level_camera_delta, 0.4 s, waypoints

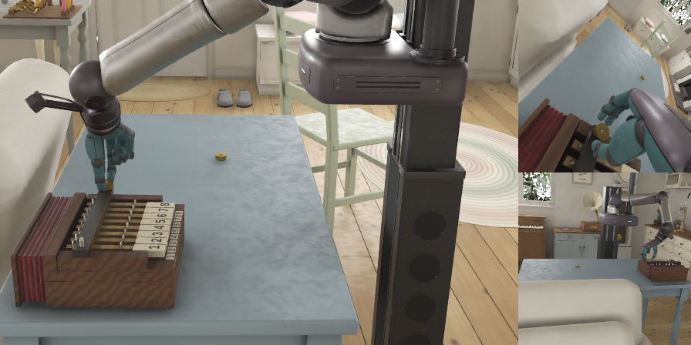R -268 526 1300, 0 100 0, -1 0 100, 32, tips 14 23 124, 24 69 125, 6 70 125, -10 40 65, -22 40 58. Base. Camera 1431, 1 36 93, 100 -2 0

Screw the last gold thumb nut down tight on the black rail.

R534479531500456500503t501499500i500502500m501502500r500500501l501500501 B500500500
